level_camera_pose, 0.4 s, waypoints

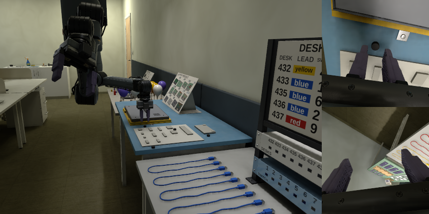R -234 101 637, 8 74 -67, 61 49 62, 94. L -95 439 1396, 0 100 0, 96 0 28, 30. Base. Camera 490, 0 25 97, 100 -1 0
R442525409508574433561549562094 L476610599500600500596500528030 B500500500

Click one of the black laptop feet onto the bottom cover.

L476618599500600500596500528029
